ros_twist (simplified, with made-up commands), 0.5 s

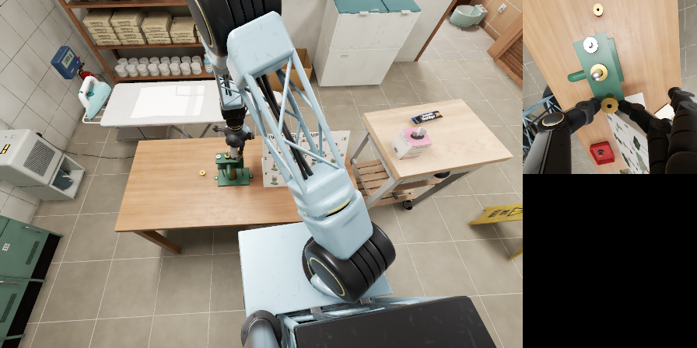R 608 207 1039, 0 0 -100, 90 -43 0, 27, tips 0 -27 175, 30 104 172, 0 23 178, -30 104 171. Base. Camera 6 194 1882, 49 -7 -87, -15 -99 0

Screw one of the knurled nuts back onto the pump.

twist: {linear: {x: -0.001, y: 0.001, z: -0.001}, angular: {x: 0.00, y: 0.01, z: 1.59}}
gripper: {position: 0.032}
thumb: {thumb_x: 0.000, thumb_y: -0.004, thumb_z: 0.000}
index: {index_x: 0.000, index_y: 0.000, index_z: 0.000}
middle: {middle_x: 0.000, middle_y: 0.003, middle_z: 0.001}
ring: {ring_x: 0.000, ring_y: 0.000, ring_z: 0.000}
cmd_vel: {linear: {x: 0.000, y: 0.000}, angular: {z: 0.000}}
